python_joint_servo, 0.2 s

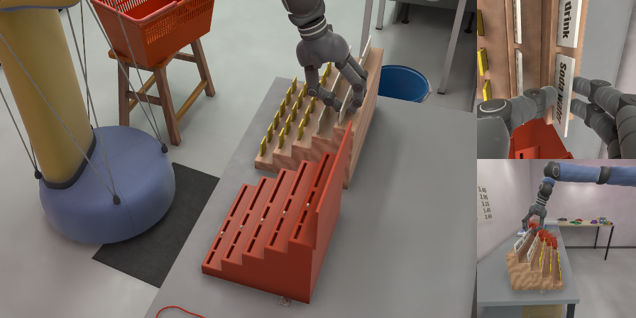R joints 108 55 -114 80 -65 -2 126, 935 -569 208, 37 -7 -93, 91 -17 38, 14, tips 0 -10 176, 15 26 178, -15 26 178. Torso joints 731. Base. Camera 938 -1644 1054, -16 71 -69, 98 18 -4
arm.servo_j([1.878, 0.964, -1.982, 1.405, -1.134, -0.026, 2.195])
arm.gripper.move(0.014)
arm.move_thumb(0.000, -0.010, 0.176)
arm.move_index(0.015, 0.026, 0.178)
arm.move_middle(-0.015, 0.026, 0.178)
torso.move(0.731)
base.move(0.000, 0.000, 0.000)

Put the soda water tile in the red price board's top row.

arm.servo_j([1.878, 0.965, -1.981, 1.405, -1.133, -0.027, 2.195])
arm.gripper.move(0.010)
arm.move_thumb(0.000, -0.005, 0.173)
arm.move_index(0.015, 0.024, 0.178)
arm.move_middle(-0.015, 0.024, 0.178)
